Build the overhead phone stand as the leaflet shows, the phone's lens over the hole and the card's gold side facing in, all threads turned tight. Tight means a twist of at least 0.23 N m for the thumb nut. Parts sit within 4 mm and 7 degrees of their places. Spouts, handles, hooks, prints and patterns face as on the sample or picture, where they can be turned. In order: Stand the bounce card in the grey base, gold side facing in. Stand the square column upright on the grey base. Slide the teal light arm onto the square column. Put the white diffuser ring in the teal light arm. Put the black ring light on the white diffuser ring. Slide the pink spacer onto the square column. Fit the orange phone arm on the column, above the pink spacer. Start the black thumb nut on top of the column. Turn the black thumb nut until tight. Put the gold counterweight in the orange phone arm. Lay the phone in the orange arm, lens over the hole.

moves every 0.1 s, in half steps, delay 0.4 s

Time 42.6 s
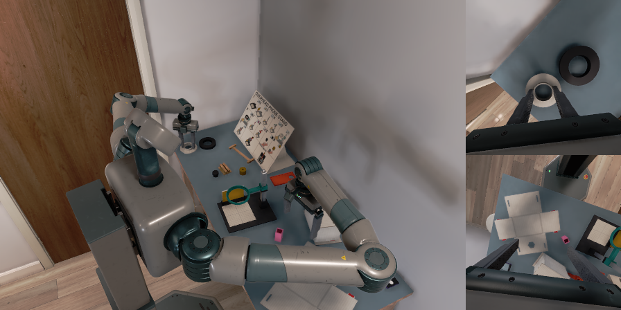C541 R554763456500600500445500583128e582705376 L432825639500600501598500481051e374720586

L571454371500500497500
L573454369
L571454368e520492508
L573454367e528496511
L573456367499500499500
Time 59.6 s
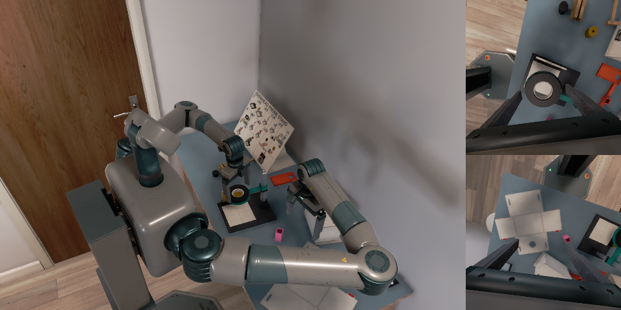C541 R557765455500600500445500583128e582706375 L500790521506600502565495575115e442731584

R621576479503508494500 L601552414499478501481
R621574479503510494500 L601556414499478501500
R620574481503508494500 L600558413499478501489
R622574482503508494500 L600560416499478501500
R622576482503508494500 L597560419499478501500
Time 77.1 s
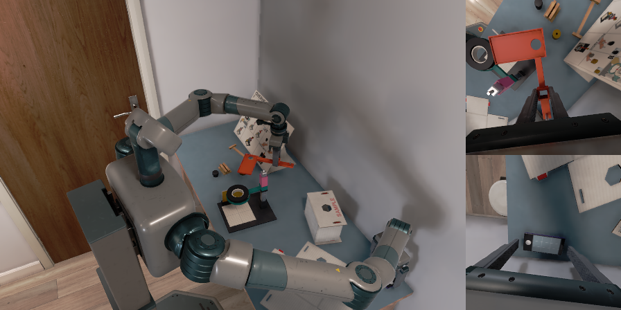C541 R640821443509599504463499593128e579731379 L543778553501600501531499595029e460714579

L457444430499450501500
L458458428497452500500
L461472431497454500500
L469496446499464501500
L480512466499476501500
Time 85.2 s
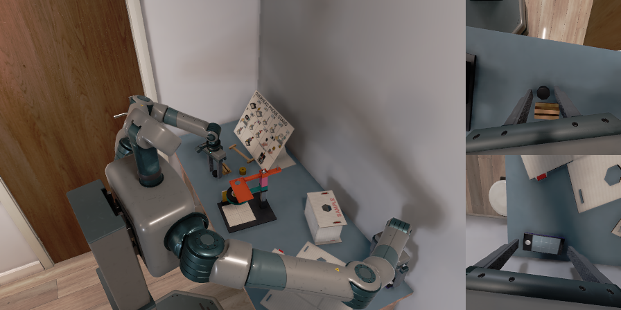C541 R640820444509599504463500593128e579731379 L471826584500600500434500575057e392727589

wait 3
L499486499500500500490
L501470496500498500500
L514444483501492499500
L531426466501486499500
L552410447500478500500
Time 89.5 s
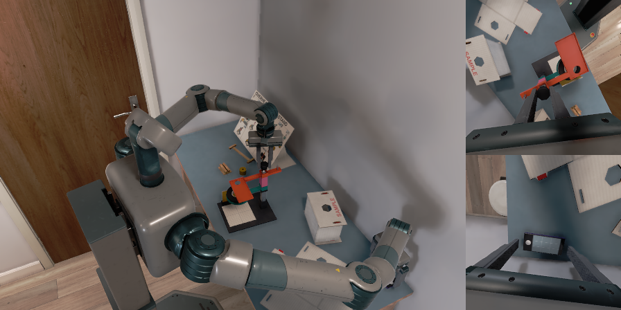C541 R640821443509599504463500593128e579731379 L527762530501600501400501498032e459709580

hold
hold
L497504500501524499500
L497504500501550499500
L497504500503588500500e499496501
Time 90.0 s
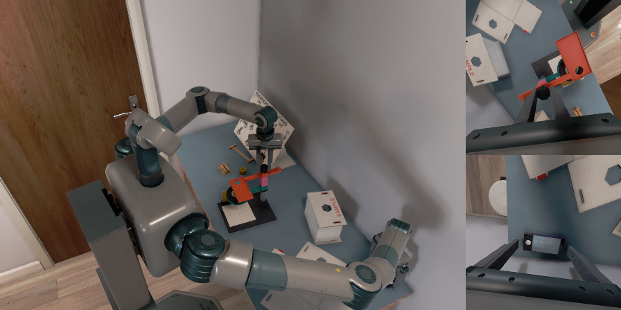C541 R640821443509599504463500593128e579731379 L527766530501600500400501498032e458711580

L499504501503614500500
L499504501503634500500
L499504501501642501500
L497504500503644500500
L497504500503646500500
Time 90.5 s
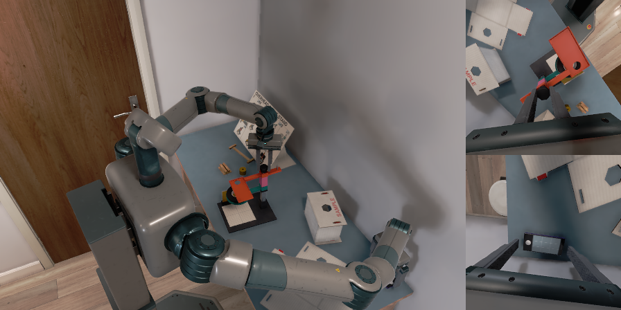C541 R640821443509599504463500593128e579731379 L527766530502600501402501518032e458711580

L497504500503646500500e500496500
L497504500504646501500
L497504500504646501500
L497504500504646501500
L497504500503646503500
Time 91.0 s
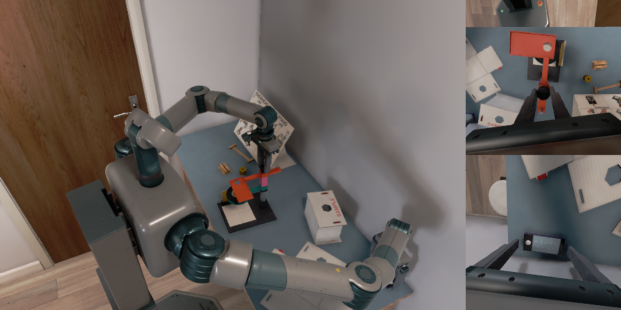C541 R640821443509599504463500593128e579731379 L527766530502600501455500589032e458710580

L497504500503646503500
L497504500503646503500
L496504501503646500500e500496500
L496504501503646500500
L496504501503646500500
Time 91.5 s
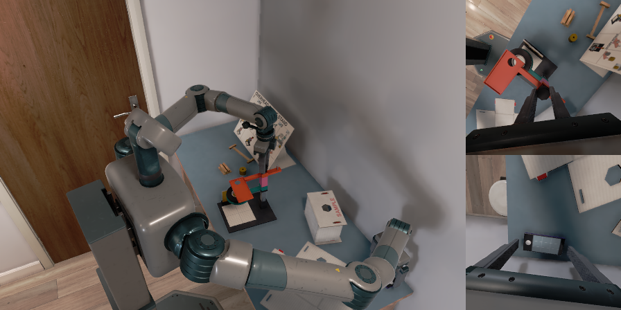C541 R640821443509599504463500593128e579731379 L527766530502600501548499588032e458709581

L497504500504648501500
L497504500504648501500
L497504500504646501500
L496504501504646501500
L496504501504646501500e500500500
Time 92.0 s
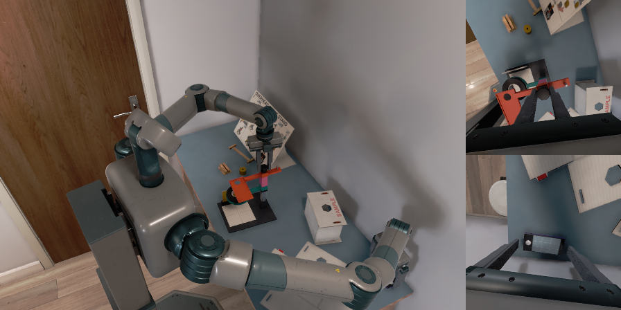C541 R640821443509599504463500593128e579731379 L527766530502600500600498509032e458708581

L497504503504646501500
L497504503504646501500
L497504503503644500500
L496504501503628500500
L497504500503604500500
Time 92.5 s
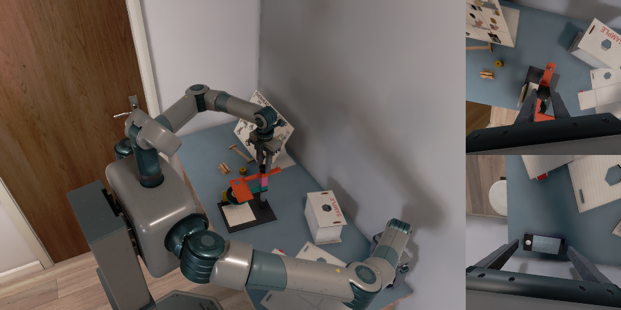C541 R640821443509599504463499593128e579731379 L527766530502600501563499423032e458709581

L497504500503570500500
hold
hold
hold
hold
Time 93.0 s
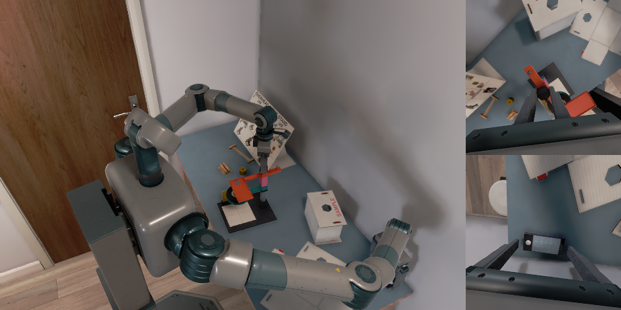C541 R640821443509599504463500593128e579731379 L527766530502600500479501402032e458708581

hold
L496500501500500500511
L496498501500496500500e500496500
L497498500500476500500e503494500
L497494500501450499500
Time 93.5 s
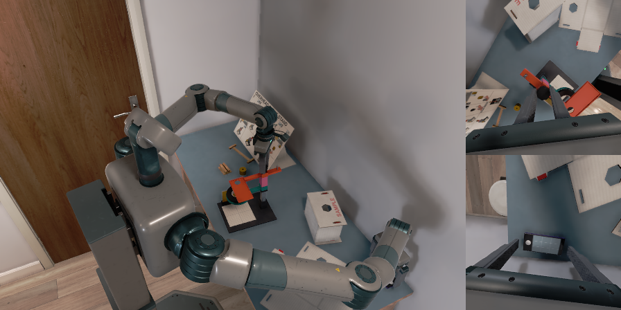C541 R640821443509599504463500593128e579731379 L527766530502600500463501407032e458708581

L497496500499414499500
L499496499499386499500
L497498500499366499500
L497500500499358499500
L497498500499356499500
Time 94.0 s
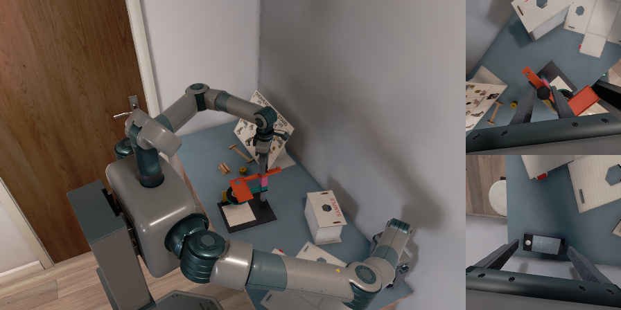C541 R640821443509599504463500593128e579731379 L527767531501600501477501403043e458708581

L497498500497354497500e501502499
L497498500497354497500
L497498500497354497500
L497500500499354499500
L497500500497354500500e506500497
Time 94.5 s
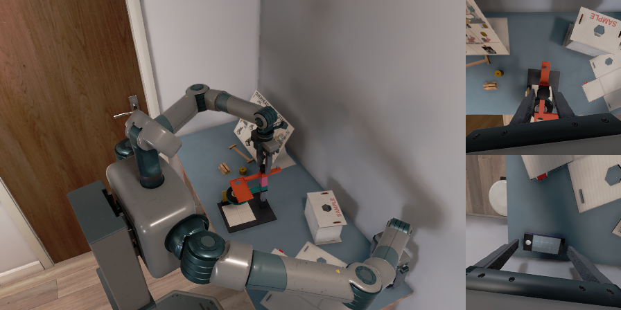C541 R640821443509599504463500593128e579731378 L527766530501600501562500421043e458708581

L499498499497354500500
L497498500497354497500
L497496500497354497500
L497498500499354499500
L497498500499354499500
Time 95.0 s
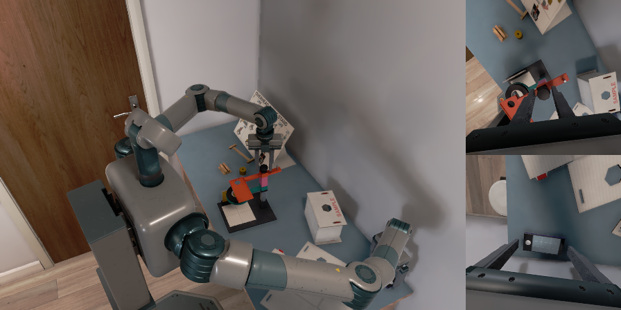C541 R640821443509599504463500593128e579731379 L527766531502600501600498498043e458709581

L497500500497354500500
L499500499497356497500e500500500
L497500500497356497500
L497498500497354497500
L497498500496354499500
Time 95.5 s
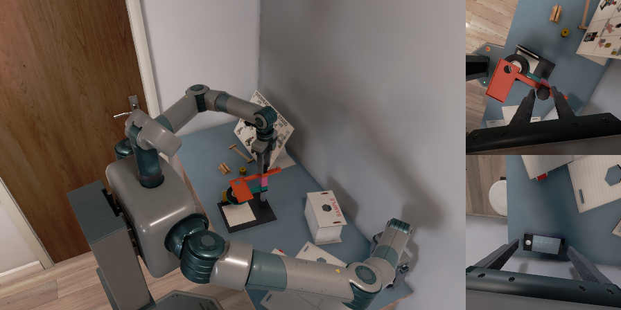C541 R640820443509599504463500593128e579731378 L527766531502600501549498587043e458709581

L497498500496354499500
L497498500497354500500
L497498500499354499500e506500497
L499498499499354499500
L499498499497354497500
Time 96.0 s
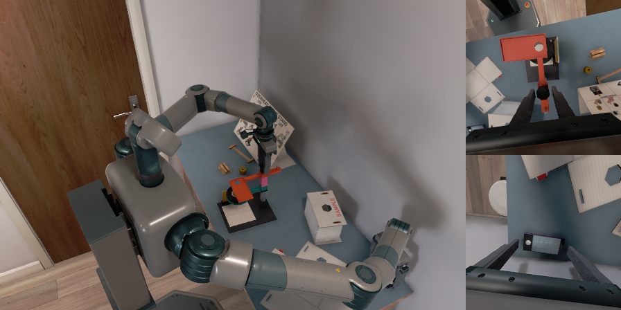C541 R640821443509599504463500593128e579731379 L527766531502600501464500593043e458709581

L496498499497358497500
L497498500497374497500
L497498500499396499500
L497498500499432499500
hold
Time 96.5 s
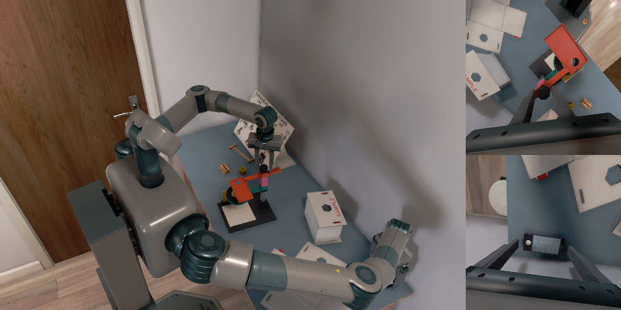C541 R640821443509599504463500593128e579731378 L527766531502600501402501522043e458710580

hold
L497498500500496500482
hold
hold
hold
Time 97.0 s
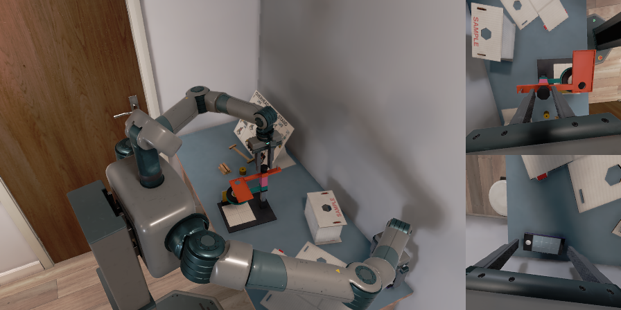C541 R640821443509599504463500593128e579731378 L527766530502600501410502457043e458711580

L497500500500504500500
L497500500500524500490
L497500500500550500500
L497500500501586501500e500496500
L497500500501614501500
L497500500503634503500
L497500500503642503500
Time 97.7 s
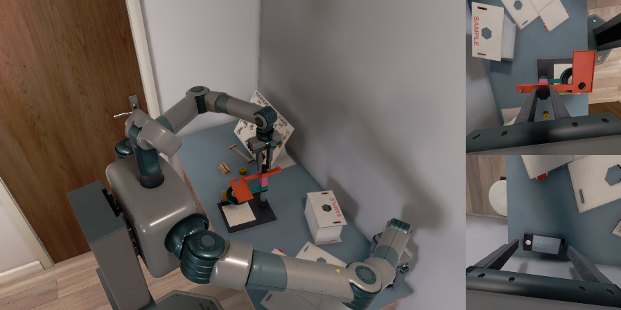C541 R640821443509599504463500593128e579731379 L527766530502600501409502459032e458711580

L497500500503646503500
L497500500503646503500
L497500500503646503500e504492499
L497500500504646501500
L497500500504646501500
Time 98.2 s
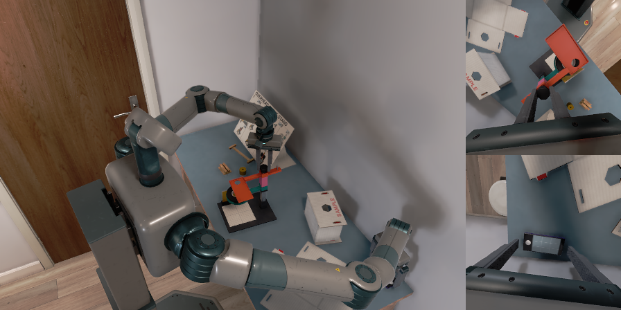C541 R640821443509599504463499593128e579731379 L527766530502600501404502529032e458710581

L496500501504646501500
L496500501504646501500
L496500501504646501500
L496500501504646501500
L497500500504646501500e506494497
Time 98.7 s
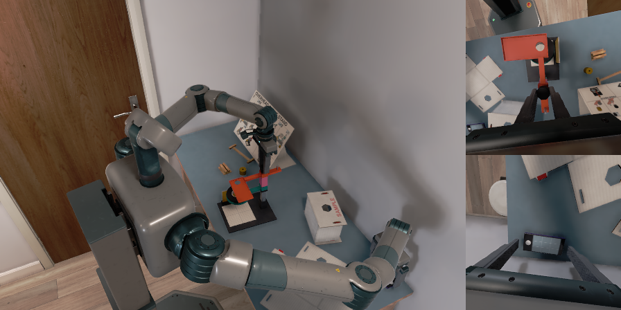C541 R640821443509599504463500593128e579731379 L527766530502600500471500596032e458709581

L497500500504646501500
L497500500504646501500
L496500501504646501500
L497500503503646500500
L497500503503646500500
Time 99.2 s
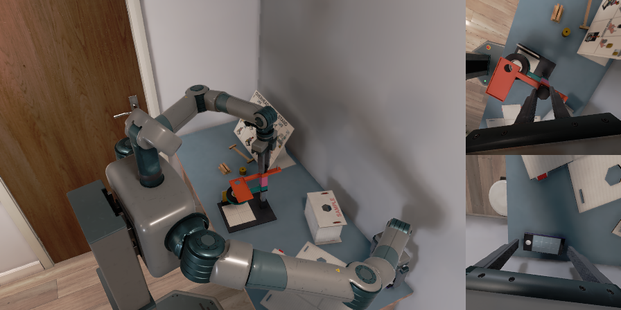C541 R640821443509599504463499593128e579731379 L527766530502600500564499577032e458709581

L499500501503646500500e500498500
L497500500503646500500
L497500500503646500500
L497500500503646500500
L497500500503646500500
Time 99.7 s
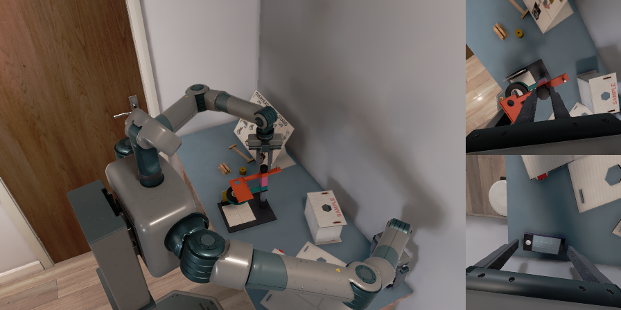C541 R640821443509599504463499593128e579731379 L527766530501600500599499490032e458709581

L497500500503646500500
L497500500503644500500
L497500500503628500500e503496500
L497500500503604500500
L497500500501568501500
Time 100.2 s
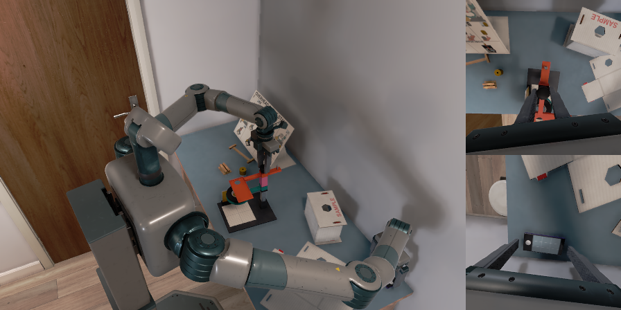C541 R640821443509599504463500593128e579730379 L527766530501600500547500412032e458708581

hold
L497500500500516500500
hold
hold
hold
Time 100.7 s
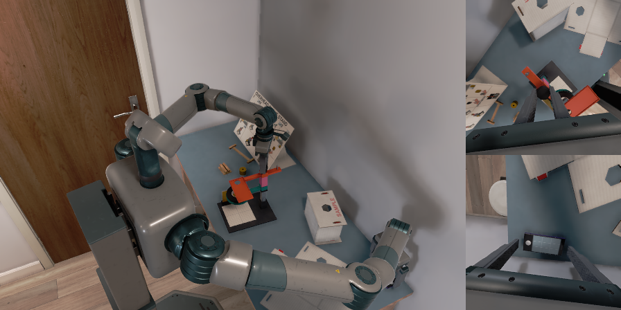C541 R640821443509599504463500593128e579732378 L527766530502600501469501405032e458707581

L499500499500500500512
L499498499
hold
hold
L497496500500496500500
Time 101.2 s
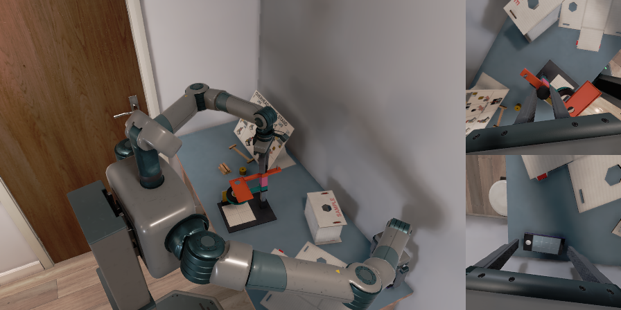C541 R640820443509599504463500593128e579732378 L527766530502600501462501407032e458707581

L497498500500474500500
L497498500499448499500
L497498500499412499500
L497498500499386499500
L497498500499368499500
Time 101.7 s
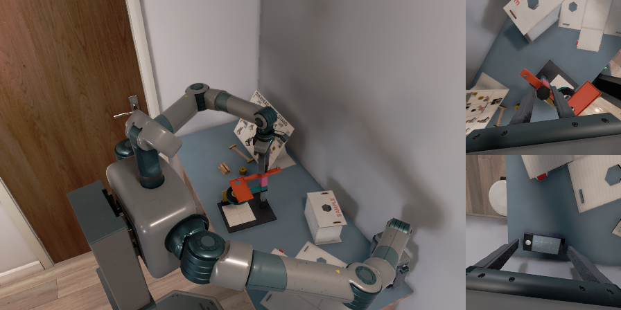C541 R640821443509599504463500593128e579732378 L527766530502600501462501407044e458707581

L497498500499360499500e503498500
L497498500497356497500
L497498500497354497500
L497498500497354497500
L497498500499354499500
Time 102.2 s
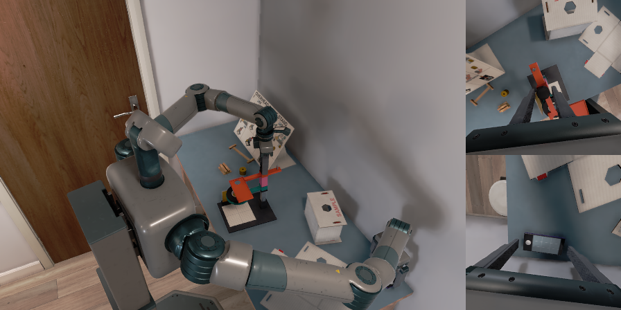C541 R640821443509599504463500593128e579732378 L527766530501600501517501402044e458708581

L497500500497354500500
L497500500497354500500e506498497
L497500500497354497500
L497498500497354497500
L497498500497354497500
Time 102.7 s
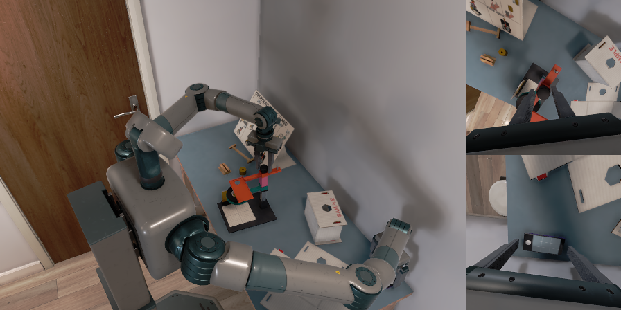C541 R640821443509599504463500593128e579732378 L527766530502600501591499459044e458708581

L497498500496354499500
L497498500497354500500
L497498500497354500500
L499498499499354499500e506498497
L497498500499354499500
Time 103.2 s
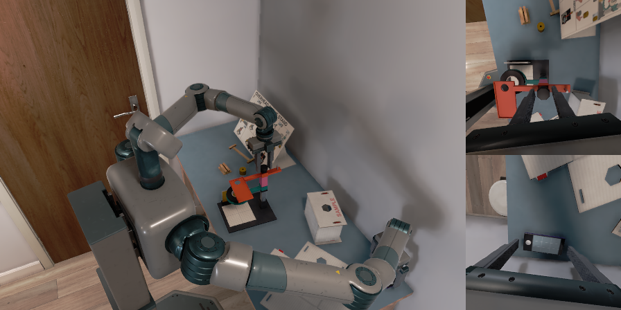C541 R640821443509599504463500593128e579732378 L527766530502600501585498553044e458708581

L497498500499354499500
L497498500497354497500
L497500500497354497500
L497500500497354497500e500500500
L497498500496354499500
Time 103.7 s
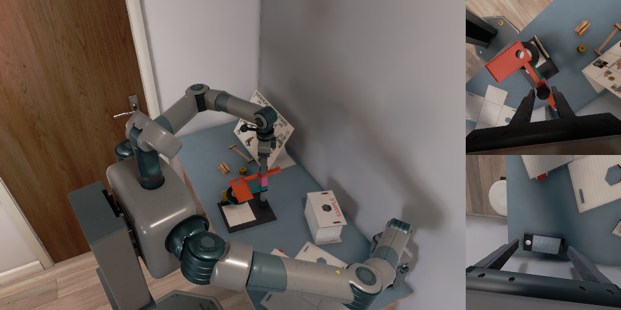C541 R640821443509599504463500593128e579732378 L527766530502600501503499600044e458708581

L497498500496354499500
L497498500497354497500
L497498500499356499500
L497498500499374499500
L499498499499396499500
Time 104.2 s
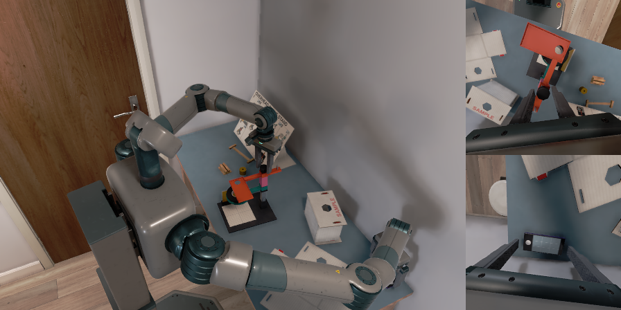C541 R640821443509599504463500593128e579732378 L527766531502600501418501558044e458708581

L499498499499432499500
hold
hold
L497498500500496500481
hold
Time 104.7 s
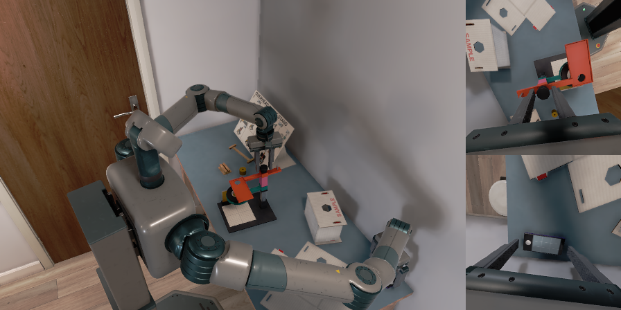C541 R640821443509599504463500593128e579732378 L527766531501600501404502471044e458709581

hold
hold
L497498500500504500500
L497498500500524500490e499494501
L497498500500550500500
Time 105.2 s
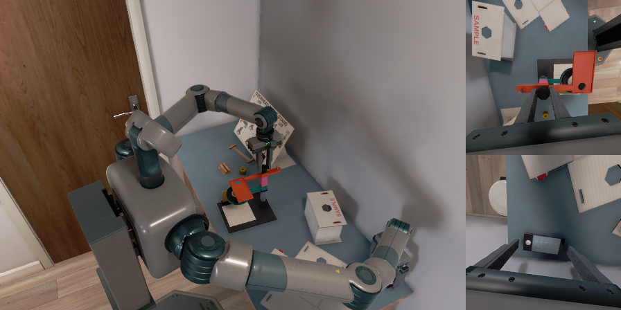C541 R640821443509599504463500593128e579732378 L527766530502600501410502456033e458709581

L497498500501586501500
L497498500501614501500
L497498500501634501500
L497498500501642501500
L497498500503646503500e504498499
L497498500503646503500
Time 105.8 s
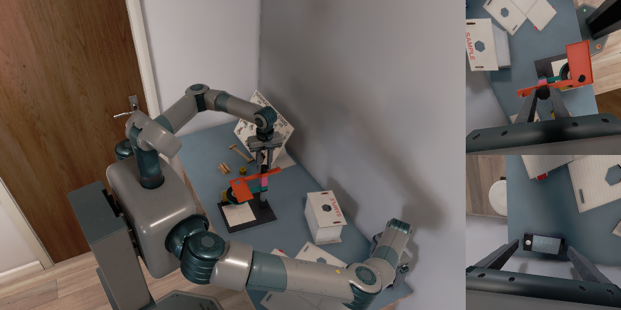C541 R640821443509599504463500593128e579732378 L527766530502600501401502484032e458708581

L497498500504646501500
L497498500504646501500
L497498500504646501500e503498497
L496498501504646501500
L497498500504646501500
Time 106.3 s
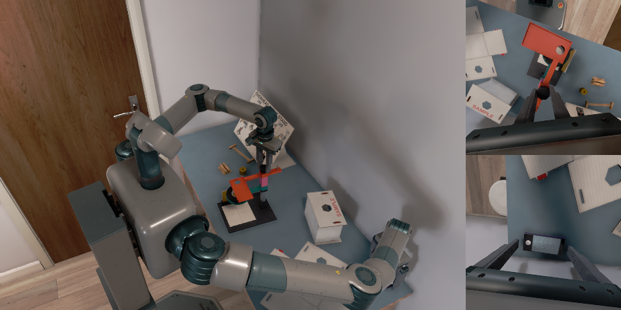C541 R640821443509599504463500593128e579732378 L527766530502600500430501571032e458708581

L496498501504646501500
L497498500504646501500
L497498500504646501500
L497498500504646501500e504494499
L497498500504646501500
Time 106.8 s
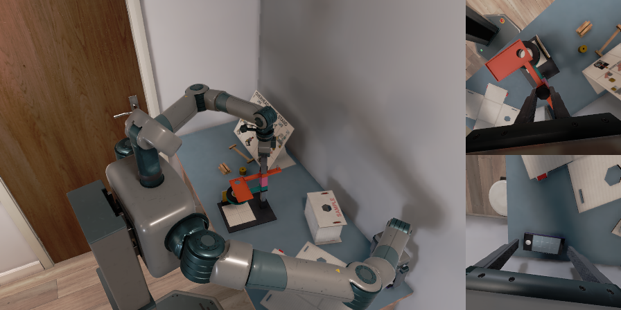C541 R640820443509599504463500593128e579731379 L527766530502600500520499598032e458708581

L497498500504646501500
L497498500504646501500
L497498500504646501500
L496498501503646500500e500500500
L497498503503646500500
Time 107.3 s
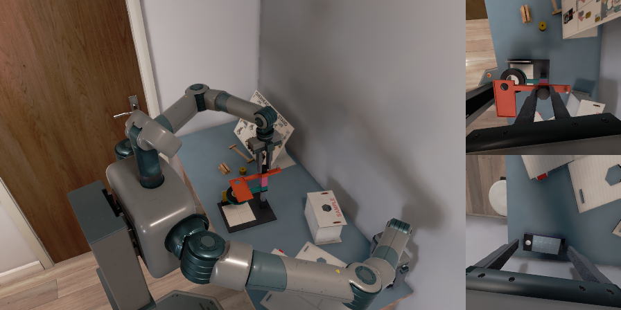C541 R640821443509599504463500593128e579732378 L527767530502600500592499538032e458708581

L497498503503646500500
L497498500503646500500
L497498500503646500500e503496500
L497498500503646500500
L497498500503644500500
